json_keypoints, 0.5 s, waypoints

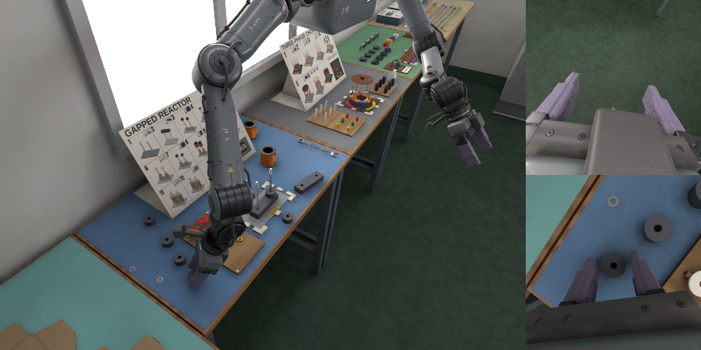R 175 -780 23, -29 -38 -88, -80 60 0, 46. L 563 0 175, 71 1 -71, 0 -100 0, 94. Base. Camera 647 -1016 799, -52 54 -66, 73 68 -1
{"right": {"points": [209.3, -734.2, 128.6, 201.3, -799.6, 22.9, 148.5, -759.7, 23.0]}, "left": {"points": [478.5, -0.3, 259.7, 563.3, -56.7, 174.4, 563.0, 57.3, 174.9]}, "base": [0.0, 0.0, 0.000]}

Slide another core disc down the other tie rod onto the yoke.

{"right": {"points": [209.2, -734.2, 126.0, 193.0, -793.1, 20.4, 157.3, -766.5, 20.3]}, "left": {"points": [478.4, -0.5, 259.9, 563.2, -56.9, 174.6, 562.9, 57.1, 175.1]}}
